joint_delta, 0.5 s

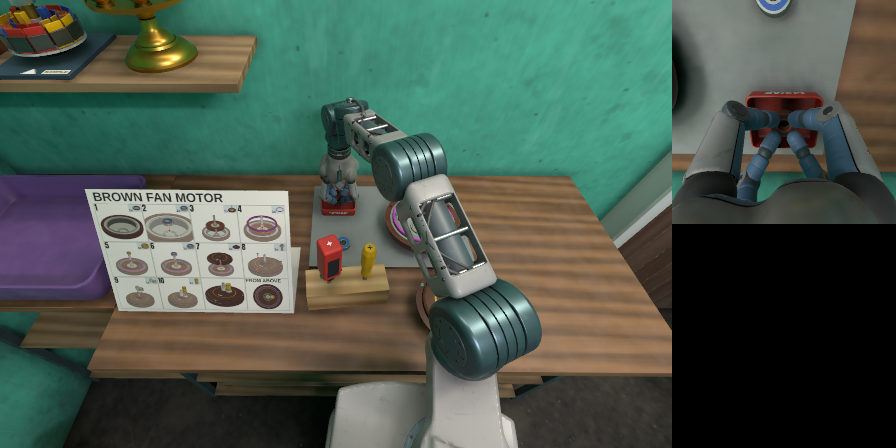R joints 1 -33 59 53 -1 68 -22, 668 275 872, 0 0 -100, 58 82 0, 21, tips 0 -21 154, 21 0 154, 0 19 154, -19 0 154. Torso joints 589. Base. Head 9 51. Camera 15 175 1555, 62 10 -78, 16 -99 0

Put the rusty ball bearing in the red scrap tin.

R500500513504499481501485t500524485i462500471m500463471r537500471 B500500500 E499500
